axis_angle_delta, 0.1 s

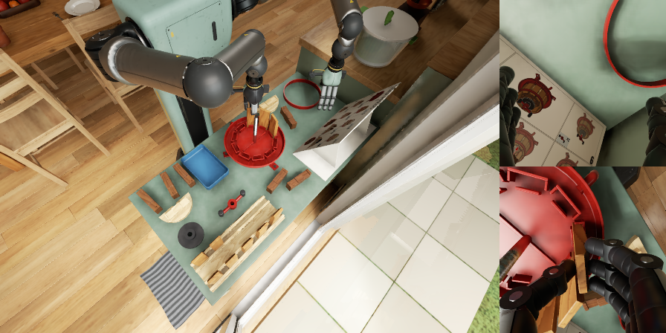R 279 105 169, -8 5 -100, -81 58 9, 9, tips 0 -15 145, 23 11 147, 0 12 147, -23 12 147. L 425 422 135, 0 1 -100, -67 74 0, 126, tips 0 76 145, 23 -74 147, 0 -74 147, -23 -74 147. Base. Camera 722 -365 912, -31 33 -89, 70 71 2

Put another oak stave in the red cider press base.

right position: 0.0 0.0 0.2; gripper: 1.1; thumb: 0.0 0.0 0.0; index: 0.0 0.0 0.0; middle: 0.0 0.1 0.0; ring: 0.0 0.1 0.0
left position: 0.0 0.0 0.0
base: 0.0 0.0 0.0
